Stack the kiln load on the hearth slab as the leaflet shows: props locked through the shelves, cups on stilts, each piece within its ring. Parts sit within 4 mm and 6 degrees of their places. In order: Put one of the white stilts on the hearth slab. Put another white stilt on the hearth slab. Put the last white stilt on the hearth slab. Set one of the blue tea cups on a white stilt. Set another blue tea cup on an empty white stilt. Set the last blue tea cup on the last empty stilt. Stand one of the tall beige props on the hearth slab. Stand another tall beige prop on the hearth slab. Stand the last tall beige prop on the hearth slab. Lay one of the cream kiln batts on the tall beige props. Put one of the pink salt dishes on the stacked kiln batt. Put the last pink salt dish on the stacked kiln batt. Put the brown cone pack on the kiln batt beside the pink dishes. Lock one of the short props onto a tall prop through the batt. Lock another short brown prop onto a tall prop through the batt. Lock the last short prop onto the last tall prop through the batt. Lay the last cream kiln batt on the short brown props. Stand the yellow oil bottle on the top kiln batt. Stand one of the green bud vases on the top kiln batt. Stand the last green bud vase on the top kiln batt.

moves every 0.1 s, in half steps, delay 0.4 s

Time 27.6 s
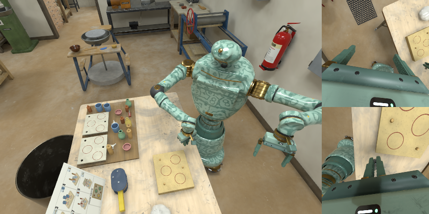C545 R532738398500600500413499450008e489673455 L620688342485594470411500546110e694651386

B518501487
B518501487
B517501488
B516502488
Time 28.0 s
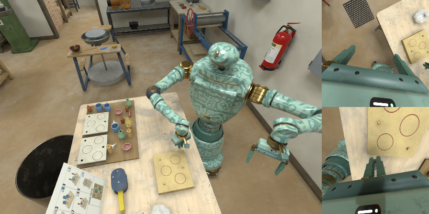C545 R523738393500600500411499454008e483673453 L609688334483594470414500550110e684651374

B516502488
B515501489
B515501490
B514501490
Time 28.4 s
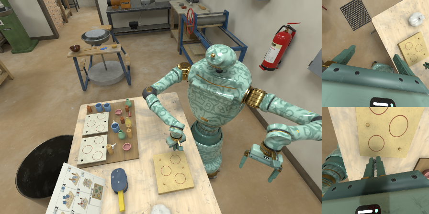C545 R514738390500600500409500458008e476673450 L597688326482594471416500554110e673651362

B513501490
B513501491
B512501491
B511501492
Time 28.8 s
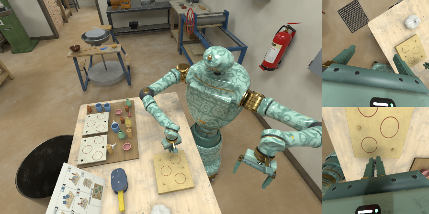C545 R508738387500600500408500461008e471673449 L588688321481594472418501557110e666651354

B511501493
B510501493
B509501493
B508500494
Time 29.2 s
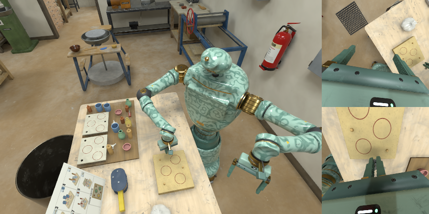C545 R503738385500600500407500463008e469673448 L582688317480594472419500559110e661651349

B508500494
B507501495
B506501496
B505500496
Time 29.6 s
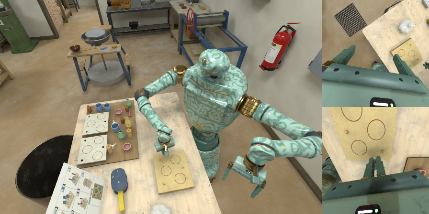C545 R498738383500600500406500466008e465673447 L575688313480594473421500561110e655651343

B505500496
B504501497
B503501498
B503500498
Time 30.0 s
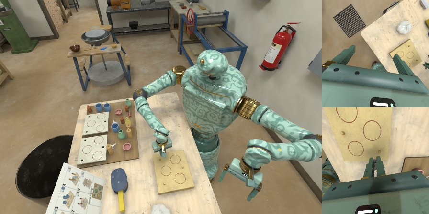C545 R495738382500600500406500467008e463673446 L571688311479594473422500562110e651651340

hold
hold
hold
hold
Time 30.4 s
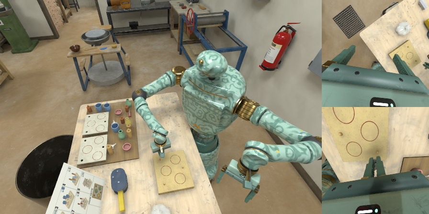C545 R493738382500600500405500468008e462673446 L569688310479594473422500563110e650651339

hold
hold
R508496485500492500500
R519500467500484500500
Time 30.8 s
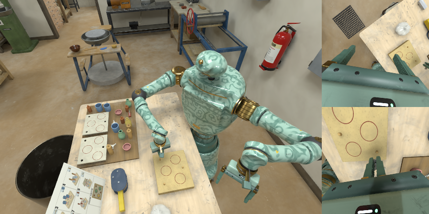C545 R493738382500600500405499468008e462673446 L568688310479594473422500563110e649651338

R529524450500476500500
R532552440498470501500
R533564436498470501500
R532562438498470501500
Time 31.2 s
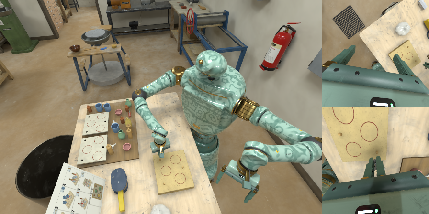C545 R493738380500600500406500466008e462673445 L568688310479594473422501563110e649651338

R527548450496476501500
R519534467496484501500
R508516485498492501500
R503504495
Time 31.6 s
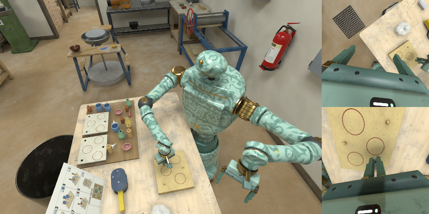C545 R500749366500600501416501445008e477683431 L568688310479594473422501563110e649651338

hold
hold
R500516506501500502500
R499532511
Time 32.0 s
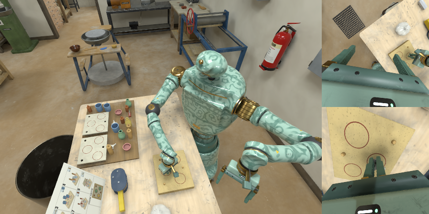C545 R504755360500600500423500437008e483687428 L568688310479594473422501563110e649651338

R498534507
R499524502
R501514502
hold
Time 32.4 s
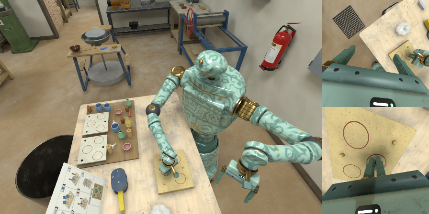C545 R504759361499600500423500437008e483689429 L568688310479594473422500563110e649651338

hold
hold
R501502502501500502516
hold
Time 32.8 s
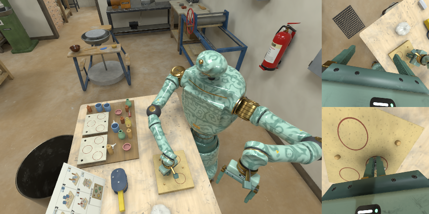C545 R503762362499600500423499437008e484691429 L568688310479594473422500563110e649651338

R501502502500500500500
hold
hold
hold
R496474507
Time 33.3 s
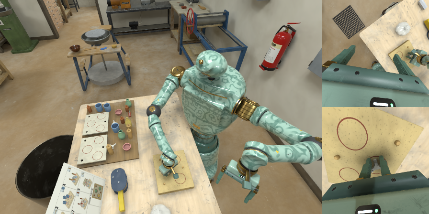C545 R503762361499600500423499437023e484690429 L568688310479594473422500563110e649651338

R487448519500502500500
R460446541500504500500
R438460565502506499500
R427468576502506499500
R425474579502506499500
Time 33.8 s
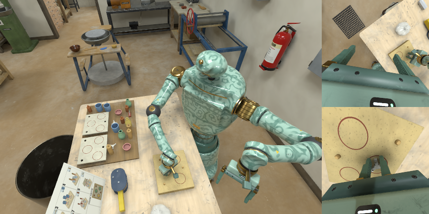C545 R503758362499600500423499437024e480688431 L568688310479594473422500563110e649651338

R424476579502508499500
R424476579500508500500
R424476579500508500500
R424476579502506499500
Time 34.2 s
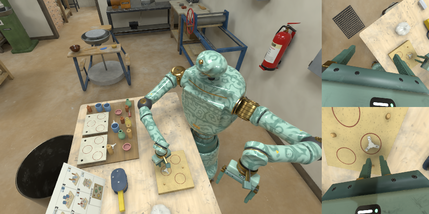C545 R490750376499600500420499440024e464683445 L568688310479594473422500563110e649651338

R424474579502506499500
R425476579502508499500
R424476579502508499500
R424476579500506500500
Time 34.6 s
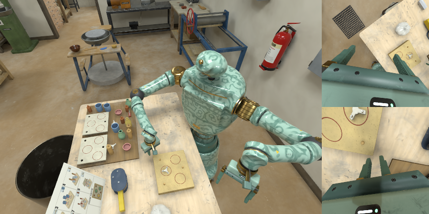C545 R473745393499600499417498445024e453679465 L568688310479594473422500563110e649651338

R425476579500506500500
R425478579502508499500
R425482577502508499500
R425486577500506500500
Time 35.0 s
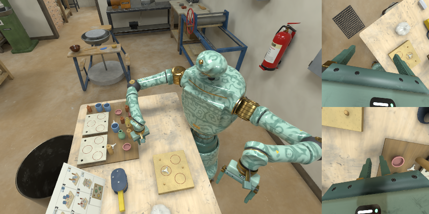C545 R456740410499600500414499449024e449676484 L568688310479594473422500563110e649651338

R424492579500506500500
R424496579500508500500
R425504577500508500500
R427512576500508500500e510494541
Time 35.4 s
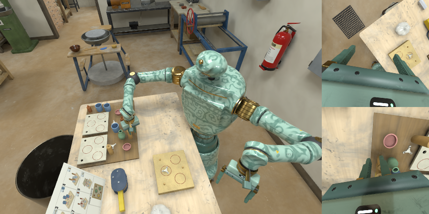C545 R440736427500600500411500454024e449673501 L568688310479594473422500563110e649651338

R427522576501508502500
R426532574501506502500
R430538571500506500500
R431544571500506500500
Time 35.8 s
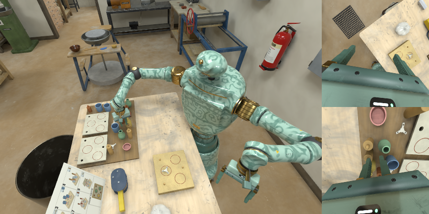C545 R423736445500600500409500458024e451672512 L568688310479594473422500563110e649651338

R435554568501506502500
R439558562501506502500
R454550547499506502500
R468538533
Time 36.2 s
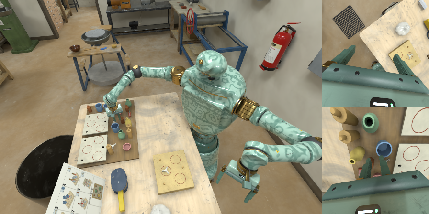C545 R407743461501600500407501463024e452675515 L568688310479594473422500563110e649651338

R484520515
hold
hold
R500500500
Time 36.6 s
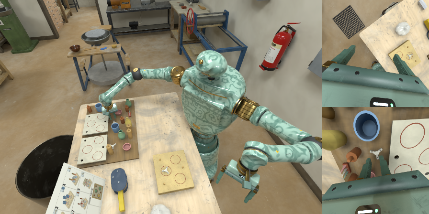C545 R396755473501600499406500467024e452679513 L568688310479594473422500563110e649651338

hold
R502502501
R504518505
R503536511502502499500
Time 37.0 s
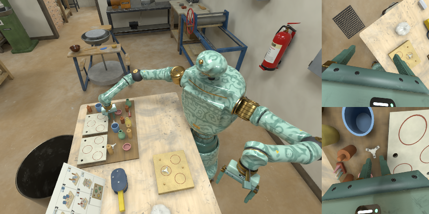C545 R394756474500600500406500467024e452680512 L568688310479594473422500563110e649651338

R501540510
R502536506
R500528500
R500522500
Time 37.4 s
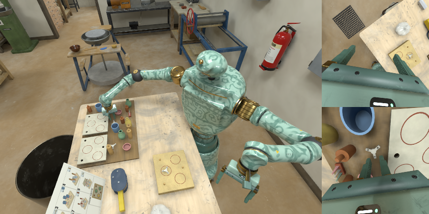C545 R395760475500600500405500467024e452682512 L568688310479594473422500563110e649651338

hold
R501502502
R501502502500500500476
hold
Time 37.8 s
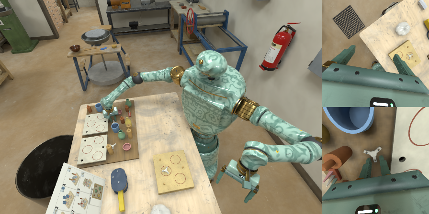C545 R395767476500600500405500468024e452684510 L568688310479594473422500563110e649651338

hold
hold
hold
hold
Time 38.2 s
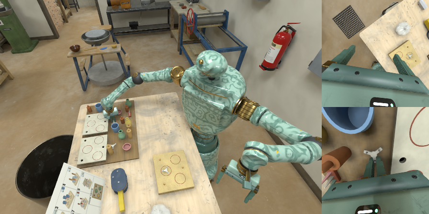C545 R395767476500600500405500468008e453685510 L568688310479594473422500563110e649651338

R502472499
R502438499e499464523
R509410495
R521402485499502498500
R541414463499506498500
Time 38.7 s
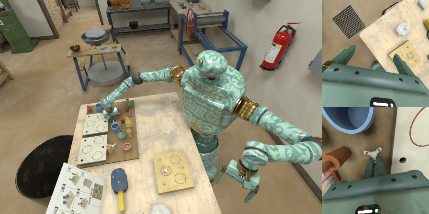C545 R395767476500600501405500467008e453684511 L568688310479594473422500563110e649651338

R561434444501510498500
R572446434502510499500
R576452433499510498500
R579462430499512498500
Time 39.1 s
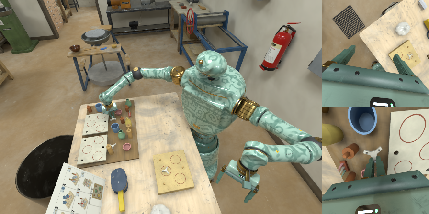C545 R398748473499600500405499469008e453675518 L568688310479594473422500563110e649651338

R583474427501514498500
R584486425501512498500e488492468
R583494423499512498500
R584498425499512498500
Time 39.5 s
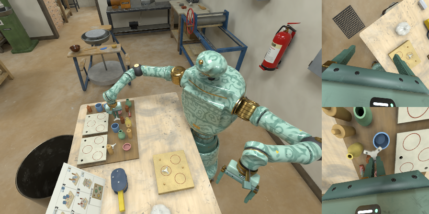C545 R413737459499600500403499477008e453672518 L568688310479594473422501563110e649651338

R584502425499512498500
R582508425499512498500
R583512427500512500500
R583516427500512500500
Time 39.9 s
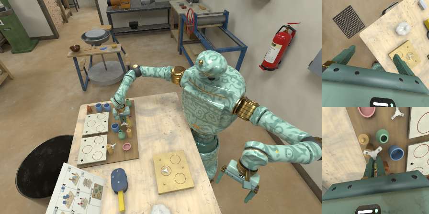C545 R431735443499600501401500486008e450671510 L568688310479594473422501563110e649651338

R583516427500514500500
R583518427499512498500
R580518426498512499500
R581518428498512501500
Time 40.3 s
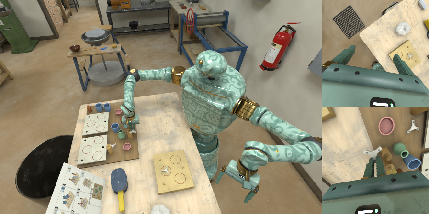C545 R449737426499600501400499496008e448673495 L568688310479594473422501563110e649651338

R581518428500512500500
R580516426500512500500
R581516428498512501500
R581518428498512501500
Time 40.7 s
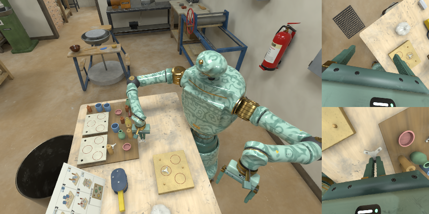C545 R467741410500600501400500506008e450675476 L568688310479594473422501563110e649651338

R581518428499512498500
R581518428499512498500
R581518428498512501500
R581518428498512501500
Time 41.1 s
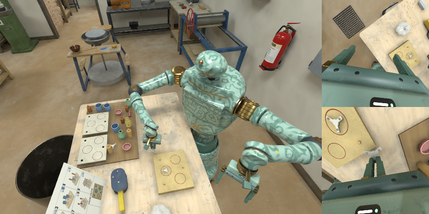C545 R485745393500600501401500515008e457677455 L568688310479594473422501563110e649651338

R580518426498512501500
R580518426498512501500
R577516429498512501500
R562512442498510499500
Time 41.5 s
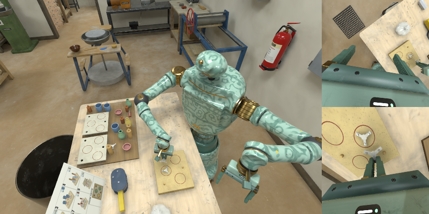C545 R500749379500600501403500523008e467680441 L568688310479594473422501563110e649651338

R542508460496508499500
R521504479
hold
hold
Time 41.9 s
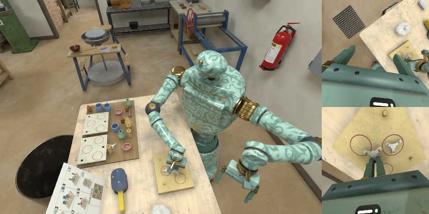C545 R519753361500600502406499533008e490684423 L568688310479594473422501563110e649651338

hold
hold
hold
hold
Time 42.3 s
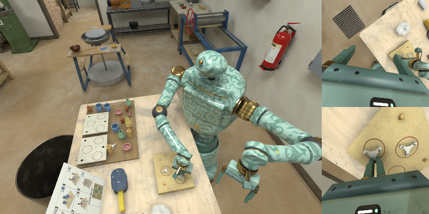C545 R523754357500600500406500535008e493684421 L568688310479594473422501563110e649651338

hold
R500500500
hold
R500498500
hold
R501508502
R499526504501500502500
R499534504
R498530501
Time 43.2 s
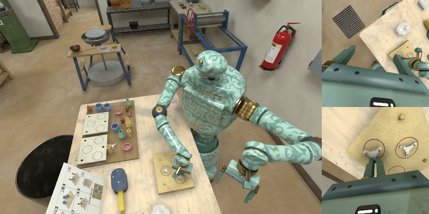C545 R523755357500600500406500535008e493684421 L568688310479594473422500563110e649651338

R498520501
R501508502
hold
hold
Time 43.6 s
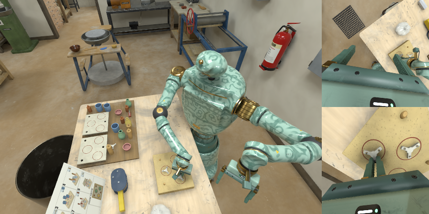C545 R523759358500600500406499535008e494687422 L568688310479594473422500563110e649651338

R500500500
hold
hold
R500500500500498500516
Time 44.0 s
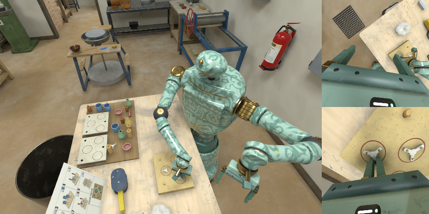C545 R523762358499600500406499535008e495688422 L568688310479594473422500563110e649651338

hold
R501500502
R501500502
hold
hold
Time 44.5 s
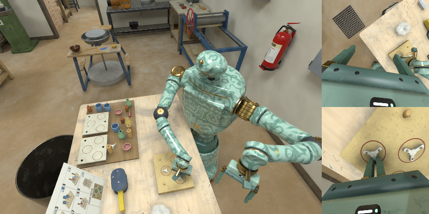C545 R523762358499600500406499535024e495689422 L568688310479594473422500563110e649651338

R493474504
R482450510
R452450521498496501500
R424464533496490501500
R412474539494488500500
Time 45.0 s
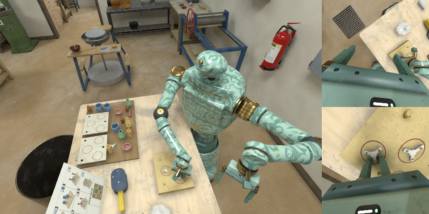C545 R523760358500600500406499535024e494687422 L568688310479594473422500563110e649651338

R406480541494490500500
R406484543496490501500
R406484541496490501500e439486562
R406482541494490502500e442486565
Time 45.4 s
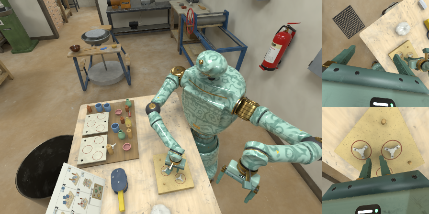C545 R508751364499600497404500529024e478683430 L568688310479594473422500563110e649651338

R406482541494490500500e449492567
R406484543496490499500
R408484542496490501500
R410484540494490502500
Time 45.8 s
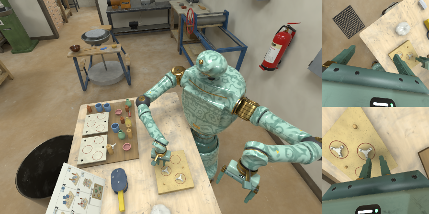C545 R490748372499600493403500523024e467681441 L568688310479594473422500563110e649651338

R410484540494490500500
R408484540494488500500
R408484540494488502500
R406484541494490502500
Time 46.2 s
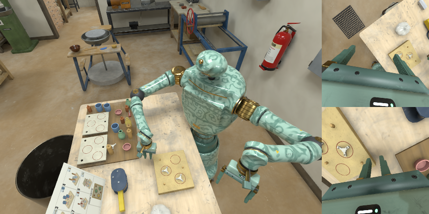C545 R467744382499599488401501514024e455679459 L568688310479594473422500563110e649651338

R408484540494490502500
R408482540494490502500
R408482540494490502500
R408484540494490502500
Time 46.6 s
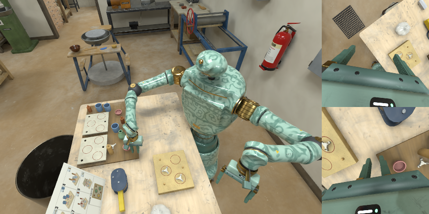C545 R447741391500599483400501505024e451679472 L568688310479594473422500563110e649651338

R410484540494490502500
R410486540494490502500
R413490539494492502500
R430498531494494502500
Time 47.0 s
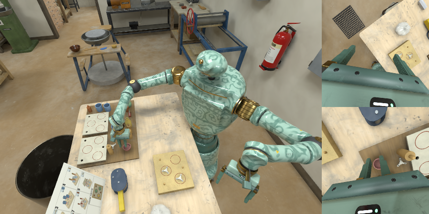C545 R426737400501598479400501497024e450679479 L568688310479594473422500563110e649651338

R452504521496494501500
R476502509
R494500502
hold
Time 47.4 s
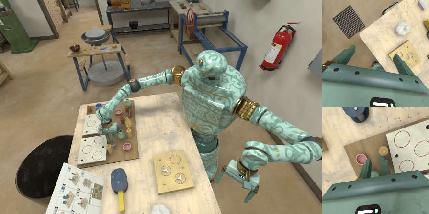C545 R410735408503597476400501491024e449679480 L568688310479594473422500563110e649651338

hold
R500516506498492501500
R499536511498486501500
R498558509498490501500
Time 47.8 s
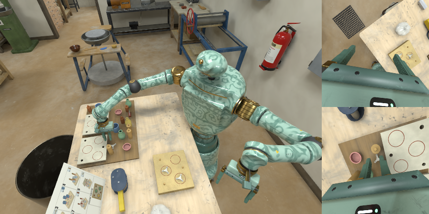C545 R405736410503597475401500489024e450679479 L568688310479594473422500563110e649651338

R501576504e507528488
R502582499501498502500e511530480
R500580500e513536475
R500566500e513532475
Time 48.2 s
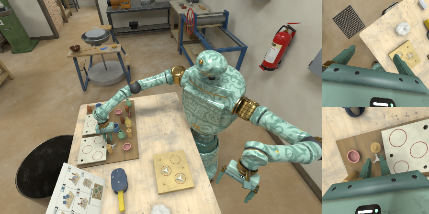C545 R405742411505597474402500483024e450681479 L568688310479594473422500563110e649651338

R500550500
R500536500
R501526502
R501514502
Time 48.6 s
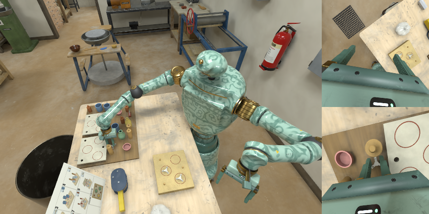C545 R405761411505597475402500481024e453690473 L568688310479594473422500563110e649651338

hold
hold
R500498500500500500476
hold
